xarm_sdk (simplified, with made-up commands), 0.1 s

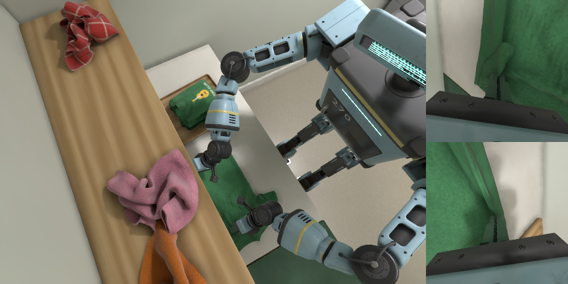R 651 -159 35, 62 -1 -79, 79 -4 62, 3. L 602 117 34, 57 -2 -82, -82 2 -57, 4. Base. Camera 679 77 1044, -17 -30 -94, -88 47 0
right.set_servo_cartesian([651.1, -158.7, 35.0, 141.8, -0.8, 87.9])
right.set_gripper_position(24)
left.set_servo_cartesian([602.3, 117.1, 34.1, -145.1, -0.4, -91.9])
left.set_gripper_position(29)
base.move(0.0, 0.0, 0.0)

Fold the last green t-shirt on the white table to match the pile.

right.set_servo_cartesian([651.2, -159.0, 35.0, 141.7, -0.7, 87.9])
right.set_gripper_position(217)
left.set_servo_cartesian([602.4, 118.1, 34.2, -145.6, -0.4, -91.9])
left.set_gripper_position(207)
base.move(0.0, -0.1, 0.0)
